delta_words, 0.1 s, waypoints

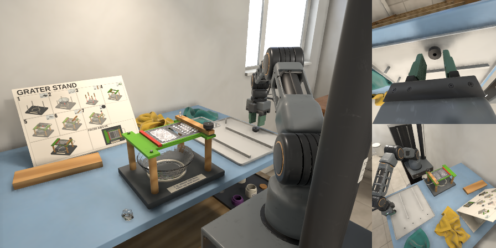R 318 402 1043, 0 100 0, 57 0 -82, 39. Base. Camera 1305, -1 36 93, 100 2 0

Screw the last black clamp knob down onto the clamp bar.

R down 15 cw 1 B500500500
